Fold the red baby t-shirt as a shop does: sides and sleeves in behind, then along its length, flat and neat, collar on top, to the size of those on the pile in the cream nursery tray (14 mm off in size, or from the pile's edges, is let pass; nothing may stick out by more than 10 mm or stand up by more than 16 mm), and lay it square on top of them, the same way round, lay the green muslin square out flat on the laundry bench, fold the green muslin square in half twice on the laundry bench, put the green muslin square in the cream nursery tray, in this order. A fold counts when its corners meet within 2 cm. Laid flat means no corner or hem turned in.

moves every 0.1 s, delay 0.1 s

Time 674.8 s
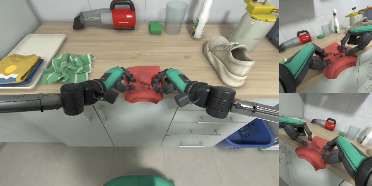C552 R516595333449582527482460590001t516541623i523556624m507558624r490543556l478542551e619553259 L491595335551581527482541410000t516459623i524444625m506446624r490457555l478458551e385543272 E500546

R500490502e501495501 L500490503
R500491503e501496501 L500491504
R500493504e500497503 L500494506
R500495507e499498504 L500496508
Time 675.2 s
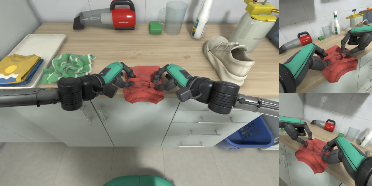C552 R516591334449582527482460590001t516541623i523556624m507557624r490543556l478542551e620550260 L491591337551581527483541410000t516459623i524444625m506446624r490457555l478458551e384541273 E500546

R500498510e498500505 L500497512
R500498512501500501500e497500506 L500497514
R500500510e498501504 L500499512
R500500506 L500500508501500500500
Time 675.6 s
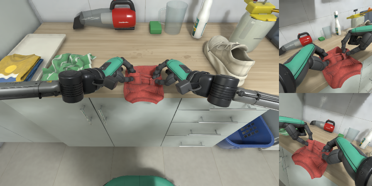C553 R516589338449581527482459590001t516541623i523556624m507557624r490543556l478542551e619550262 L491589341551581527483541410000t516459623i524444625m506446624r490457555l478458551e386539274 E500546

R500505502501500500500 L500505503502500500500
R500510499503500500500 L500510499502500499500
R500511498 L500511498503500499500
R500509498502500501500 L500509497
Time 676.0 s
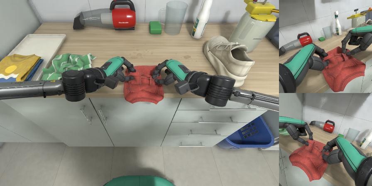C552 R516592340448581529482457589001t516541623i523556624m507557624r490543556l478542551e618552262 L491592343552581528483542411000t516459623i524444625m506446624r490457555l478458551e386541275 E500546

R500506497503500501500 L500506497502499500500
R500504497 L500504497503499499500
R500503497502500500500 L500503497502500499500
R500502497 L500502497
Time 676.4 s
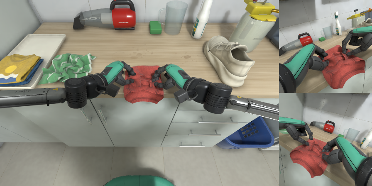C552 R516595339448579531483454587001t516541623i523556624m507557624r490543556l478542551e618554260 L491594342552579532484546413000t516459623i524444625m506446624r490457555l478458551e386545274 E500546

L500501498501500500500
hold
hold
hold
